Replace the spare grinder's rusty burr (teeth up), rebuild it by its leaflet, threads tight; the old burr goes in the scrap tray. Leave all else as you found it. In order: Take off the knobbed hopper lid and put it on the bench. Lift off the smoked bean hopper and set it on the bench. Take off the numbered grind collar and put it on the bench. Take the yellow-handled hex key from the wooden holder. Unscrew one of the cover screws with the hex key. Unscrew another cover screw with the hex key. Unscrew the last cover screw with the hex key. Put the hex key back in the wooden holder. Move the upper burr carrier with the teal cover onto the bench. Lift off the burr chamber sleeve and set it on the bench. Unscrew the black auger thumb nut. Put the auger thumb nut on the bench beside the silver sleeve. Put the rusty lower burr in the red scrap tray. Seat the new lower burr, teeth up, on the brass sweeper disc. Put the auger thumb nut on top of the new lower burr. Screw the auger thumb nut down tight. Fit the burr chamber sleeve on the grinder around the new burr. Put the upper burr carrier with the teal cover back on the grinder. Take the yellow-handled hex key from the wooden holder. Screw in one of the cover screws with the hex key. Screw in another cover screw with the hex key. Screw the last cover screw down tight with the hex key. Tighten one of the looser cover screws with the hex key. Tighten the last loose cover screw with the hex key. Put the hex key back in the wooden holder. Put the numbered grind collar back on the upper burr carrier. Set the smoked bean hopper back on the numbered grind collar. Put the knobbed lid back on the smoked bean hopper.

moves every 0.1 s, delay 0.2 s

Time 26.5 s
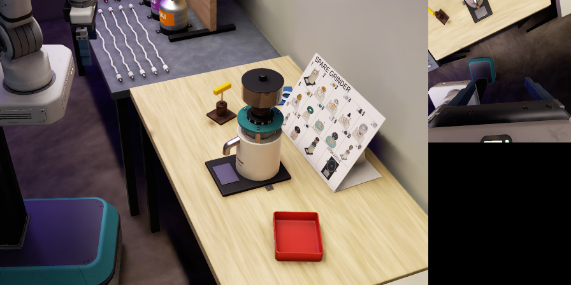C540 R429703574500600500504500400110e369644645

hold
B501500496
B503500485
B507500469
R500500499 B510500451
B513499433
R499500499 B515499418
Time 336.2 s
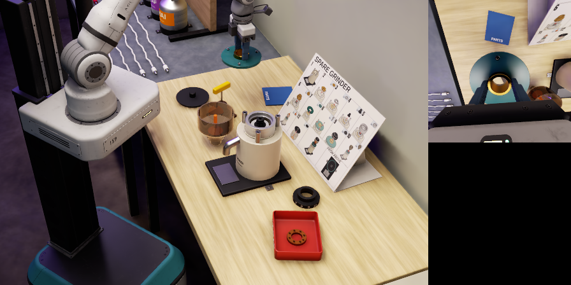C540 R527785700500600500536500407051e469669660

R505473452
R506476450
R507480449
R507482448
R506485447
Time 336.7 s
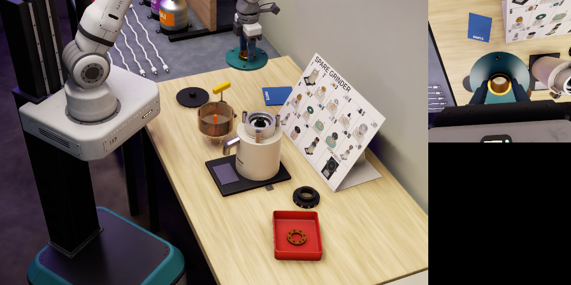C540 R531771675500600500536500407051e463658645

R506488447
R506491447
R507494446
R507497446
R507501446
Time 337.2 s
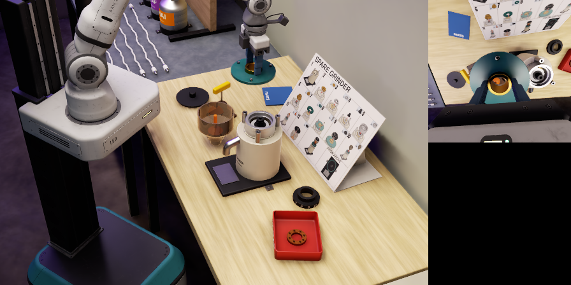C540 R535766644500600500536500407051e460654630

R506506447
R506512450
R505520460
R503525473
R501523487
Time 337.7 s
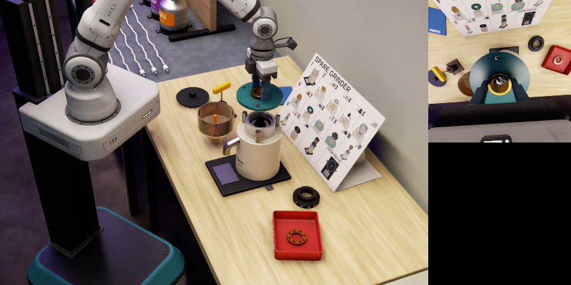C540 R538772618500600500536500407051e465656619

R500516497
R500507501
R500501501
hold
hold
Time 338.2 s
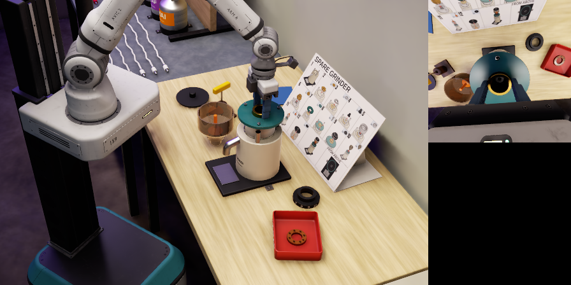C540 R539780615500600500536500407051e470659618

R499498500
R499500500
R499501500
R499502500
R499502501
R499502501
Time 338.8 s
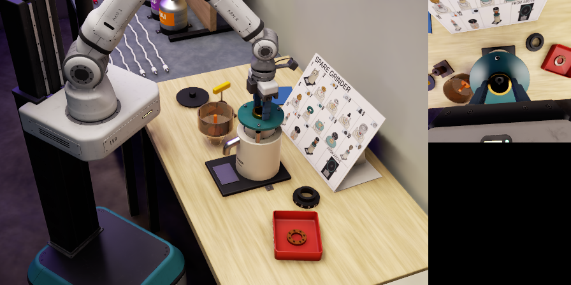C540 R539782615500600500536500407051e470660618

R499502500
R499502500
R499501500
hold
R499497500
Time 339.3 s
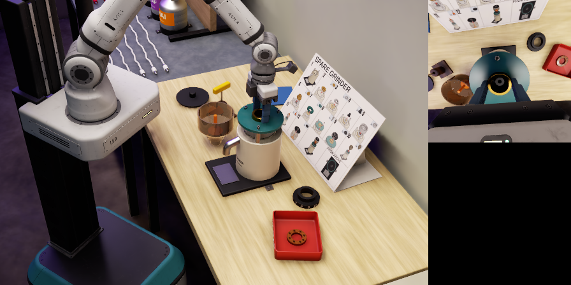C540 R538785615500600500536500407051e472661618

hold
hold
hold
hold
hold
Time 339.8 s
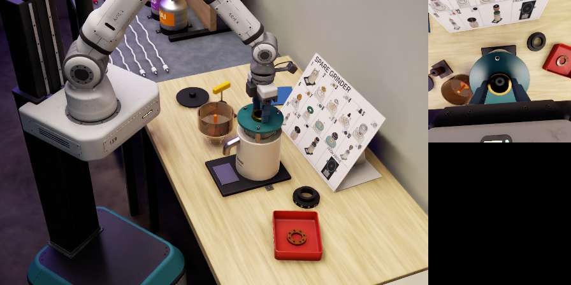C540 R538784615500600500536500407051e472661618

R500500500500500500513
hold
hold
hold
R499500500
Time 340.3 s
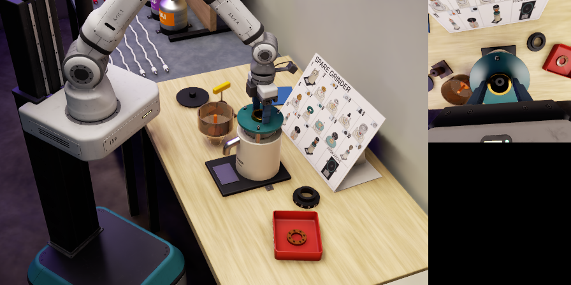C540 R538784615500600500536500407062e472661618

hold
hold
hold
hold
hold
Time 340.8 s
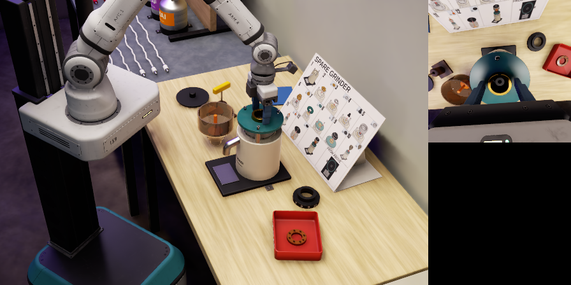C540 R538785615500600500536500407064e472661618

R500490500
R499480504500499499470
R493477518500497499500
R486480533500495500500
R482488544500494500500
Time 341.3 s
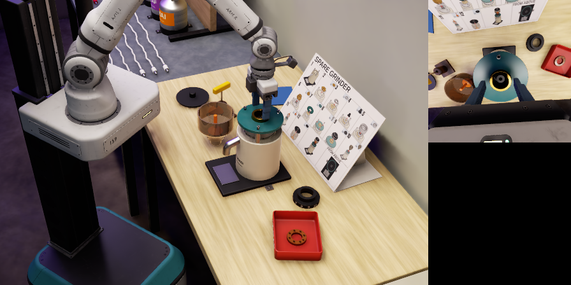C540 R537778618501600500538500407053e467658619

R481496549500493500500
R480502550500493500500
R480505550500493501500
R480508550500493501500
R481511549501493500500
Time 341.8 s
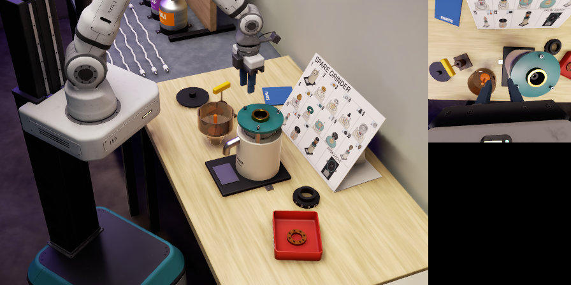C540 R528776640501600500548499412034e461654628

R481514549501493500500
R481516548500493500500
R481519547500493500500
R482523545501493500500
R484527539501493500500
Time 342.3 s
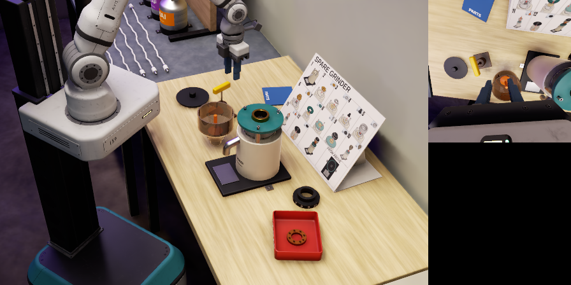C540 R517783666500600499559499419034e460655640

R487529532501494500500
R492526520501496501500
R497520509500497500500
R499510502
R500503501
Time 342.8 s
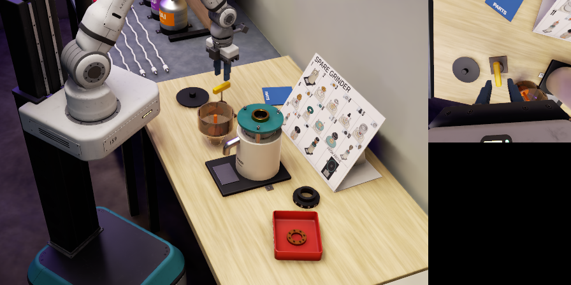C540 R510798683500600499567499426034e466663654

hold
hold
hold
R499507500500500501500
R499517501500499502500
R500528501
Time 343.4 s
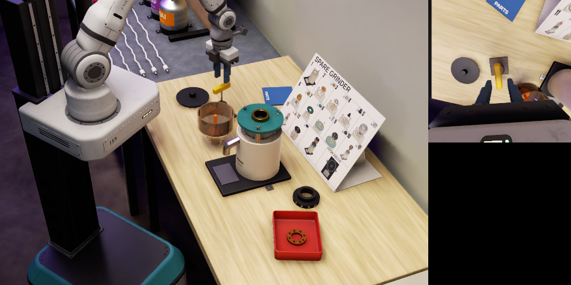C540 R510799683501600500567499426034e466664655

R501533501
R500530500499500500500
R500524500
R499516500
R499510500
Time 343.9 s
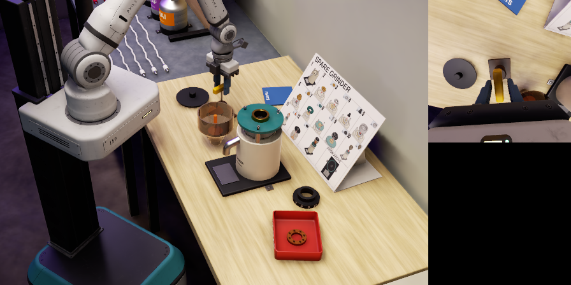C540 R510813684499600499568500427034e475674661

R500504500
R500501500
hold
R500500500500500500466
hold
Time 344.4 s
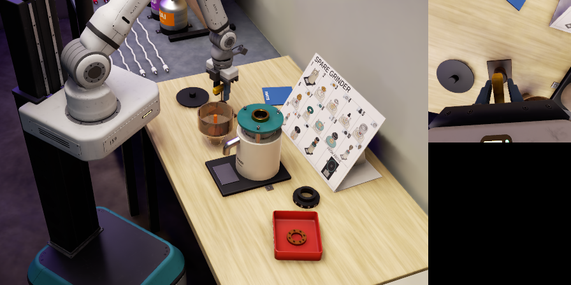C540 R510817684499600499568500427034e477676662

hold
hold
hold
hold
hold
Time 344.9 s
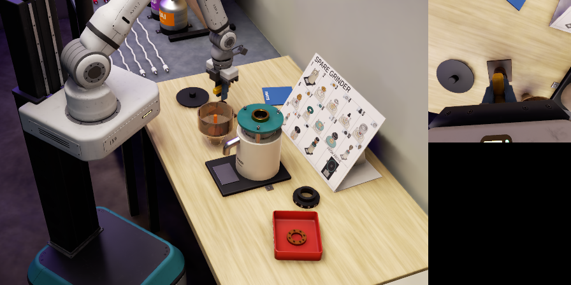C540 R510817684499600498568500427016e477676662

hold
R500493499
R500486499501500500500
R499476499501500499500
R500467499501498499500
R501458494500489499500
R503453487500478500500
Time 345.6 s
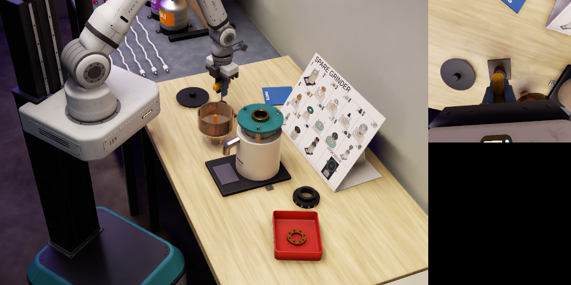C540 R510812683499600499568500427016e474672659

R506454477500468500500
R509458468500461500500
R511462463499458500500
R511464461499458500500
R511466460499458500500
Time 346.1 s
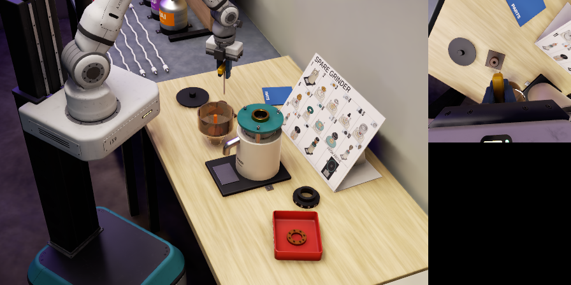C540 R513787672500600501596500471016e459656643

R512467458499457500500
R512468457499457500500
R512469457500457500500
R512471456500457500500
R513473455499457499500
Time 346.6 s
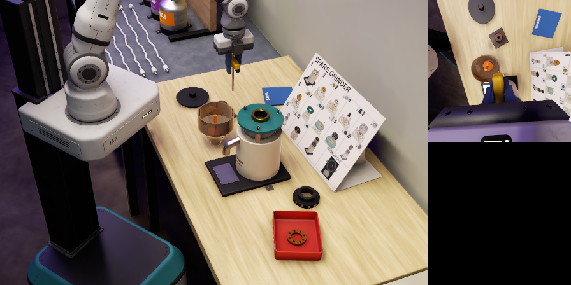C540 R519770652500600500592500540016e452650632

R513478454499458499500
R513484455499460500500
R509500467499469500500
R505514482499481500500
R502518494499491500500
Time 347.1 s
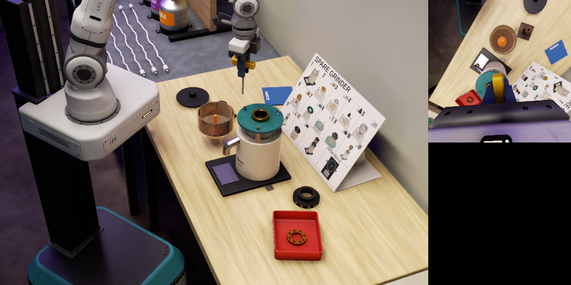C540 R526757628500600501538499593016e448648623

R501512499
R500506500
hold
hold
hold
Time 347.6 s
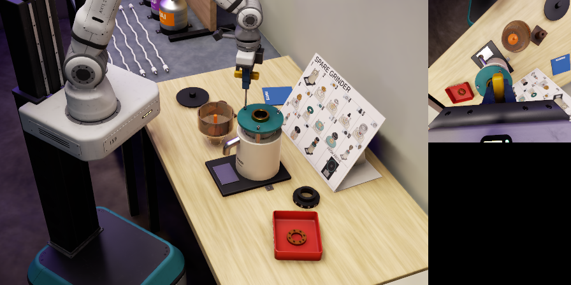C540 R527763623500600500520500598016e453650622

hold
R499501500
R499502500
R499504500
R499506500
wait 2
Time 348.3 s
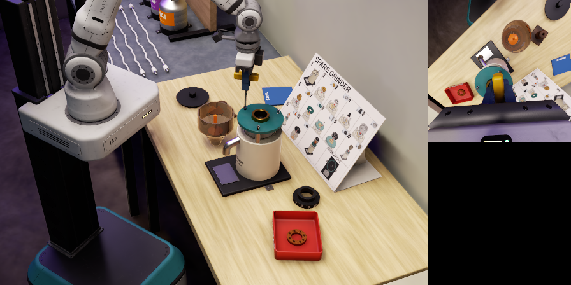C540 R527765624500600500521500598016e453650622

hold
R500504500500523500500
R500505500501546500500
R500505501501555500500
R500505501500557500500
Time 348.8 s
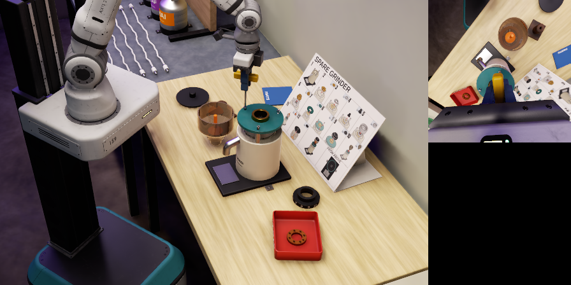C540 R527765624500600500551500586016e453650622

R500505501500557500500
R500503501501556500500
R500503501501556500500
R500503501501557500500
R500503501501557500500
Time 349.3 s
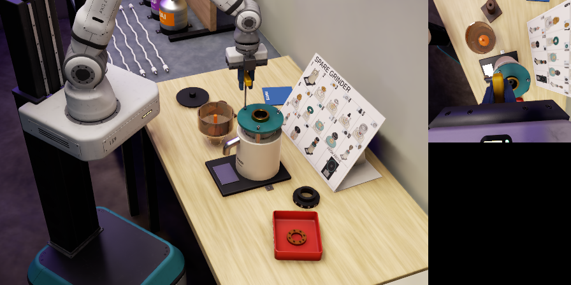C540 R527765624500600500599500511016e453650622

R500503501501557500500
R501503501501557500500
R501503501501557500500
R501503500501556500500
R501503500501556499500
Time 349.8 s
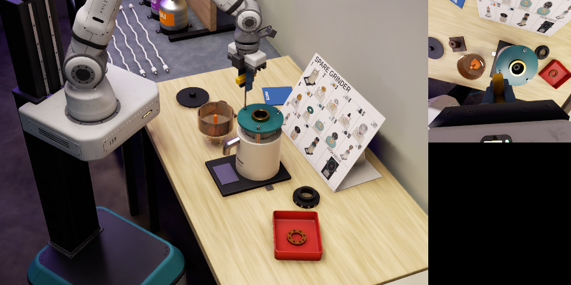C540 R527765624500600499550499414016e454650622

R501502500501557499500
R501502500501557499500
R501502500501557500500
R501502500500557500500
R501502500500556500500
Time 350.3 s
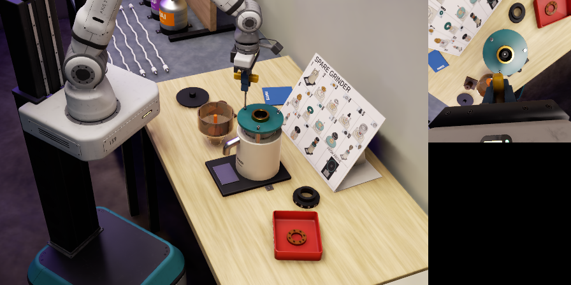C540 R527765624500600500461500408016e454650622

R501502500500556499500
R501502499500557499500
R500502499500557499500
R500502499500557500500
R500502499500557500500
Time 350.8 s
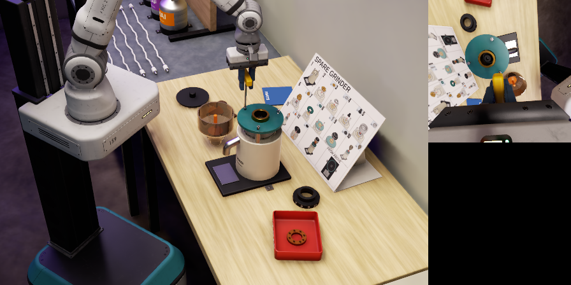C540 R527765624500600500401500488016e454650622

R500502499500556500500
R500502500500556500500
R500502500500557500500
R500502500500553500500
R500502500500534500500
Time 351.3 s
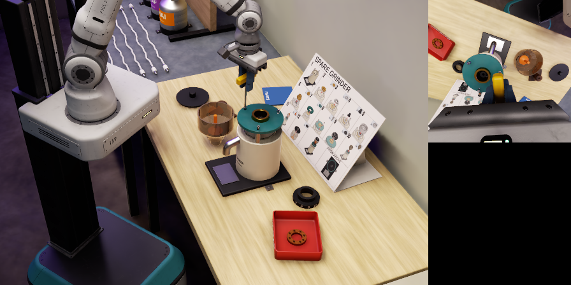C540 R527766624500600500448500585016e454650622

hold
hold
hold
R500498500
R500495500500496500500
R500495500500478500500
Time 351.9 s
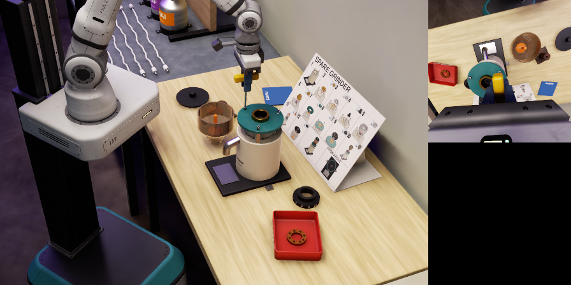C540 R527765624500600500475500597016e454650622

R500497500500457499500
R500499500500447499500
R500500500500445500500
R500500500500445500500
R500500501500445500500
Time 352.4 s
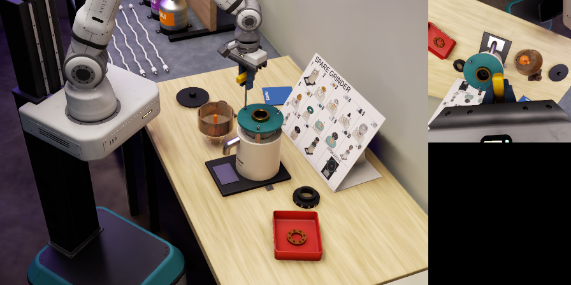C540 R527764624500600500423500564016e453650622

R500500501499445500500
R500500500499445500500
R500500500500445500500
R500499500500445500500
R500499501499445500500
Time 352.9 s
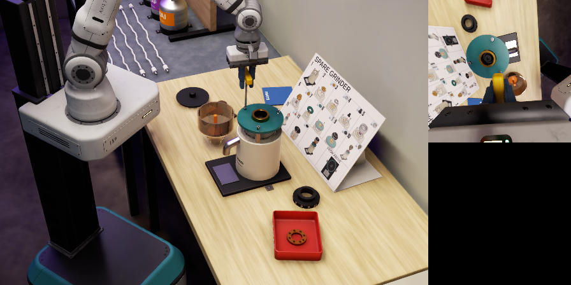C540 R527764624500600500405500468016e453650622

R500500501499445500500
R499500500500445500500
R499500500500445500500
R499500500500445500500
R500500500499445500500
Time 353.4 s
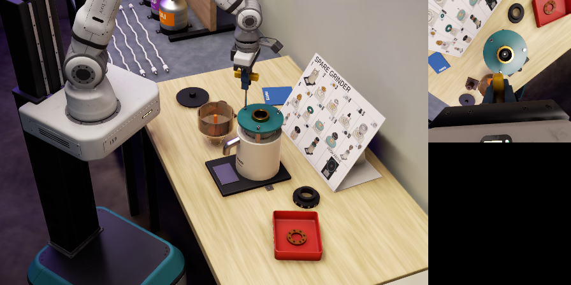C540 R527764624500600500487500401016e453650622

R500500500499445500500
R500499500500445500500
R499499500500445500500
R499500500499445500500
R500500500499444500500
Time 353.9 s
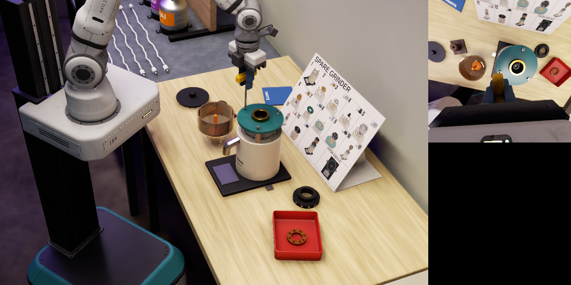C540 R527764624500600500578500437016e453650622

R500500500500444500500
R500500499500445500500
R499500499500445500500
R500499500500445500500
R500500500500449500500
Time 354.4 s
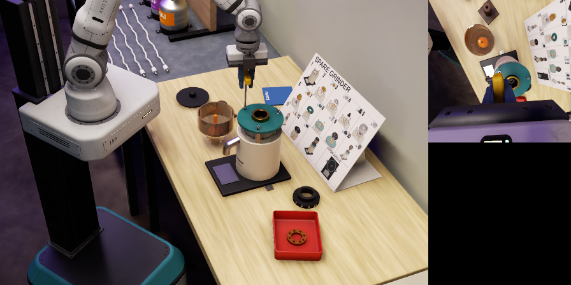C540 R527764624500600500597500524016e453650622

R500504500500468500500
R500507500500491500500
R500505500500520500500
R499502501500543500500
R499502501501554500500
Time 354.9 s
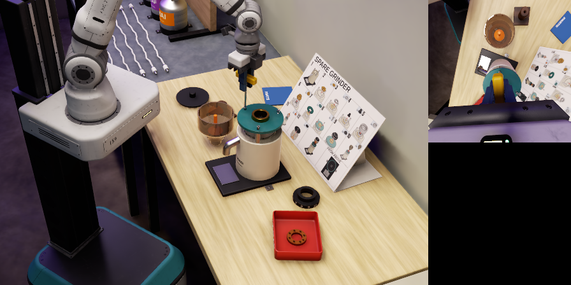C540 R527766624500600500571500571016e454650622

R500502501501556500500
R500502501501556500500
R500502501501556500500
R500502501501556500500
R500502501501557500500
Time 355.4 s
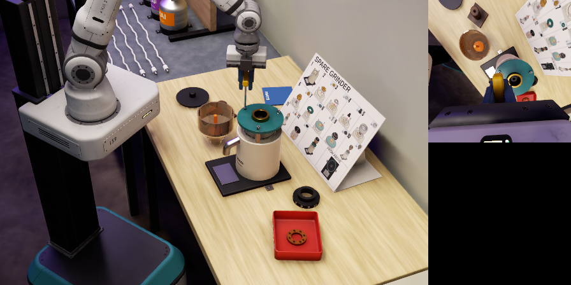C540 R527766624500600500598500482016e453650622

R501502501501557500500
R501502501501556500500
R501502501501556500500
R501502501501556500500
R501502501501556499500
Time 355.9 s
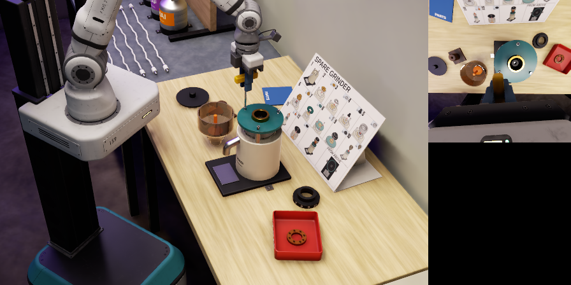C540 R527766624500600499526499403016e454650622

R501502500501556499500
R501502500501556499500
R501502500501557500500
R501502500501557499500
R501502500501556499500
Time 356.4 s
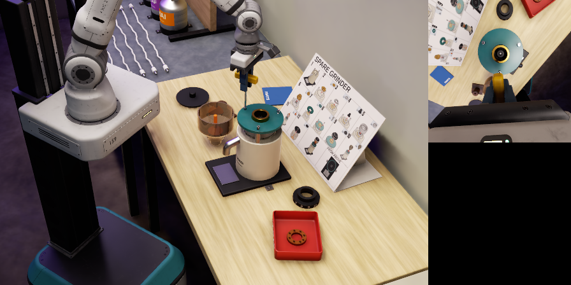C540 R527766624500600500439499420016e454650622

R501502500500556499500
R501502500500556500500
R500502500500556499500
R500502499501557499500
R500502499501557499500
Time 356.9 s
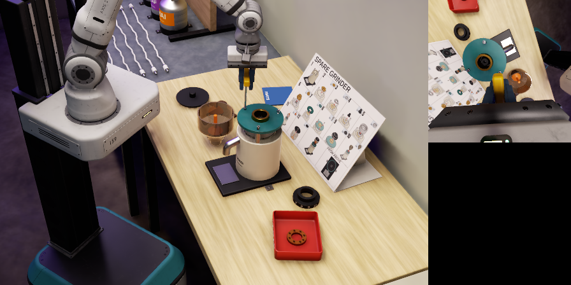C540 R527766624499600500401499510016e454650622

R500501500500556500500
R500501500500556500500
R500501500500552500500
R500501500500534500500
hold
